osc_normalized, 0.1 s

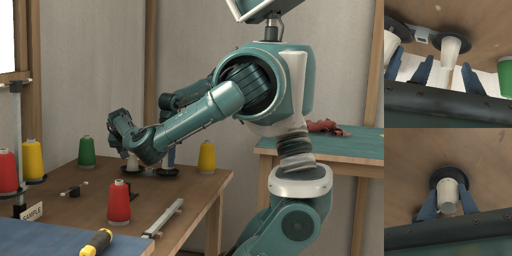R 383 -184 53, 0 1 -100, -72 69 1, 39. L 503 -150 74, 7 -69 -72, 99 11 0, 54. Base. Camera -166 1551 550, 25 -95 -20, -96 -27 4

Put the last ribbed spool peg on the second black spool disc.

[0.000, 0.000, 0.000, 0.000, 0.000, 0.000, 0.47, 0.001, -0.030, -0.044, -0.010, -0.005, -0.004, 0.01, 0.000, 0.000, 0.000]
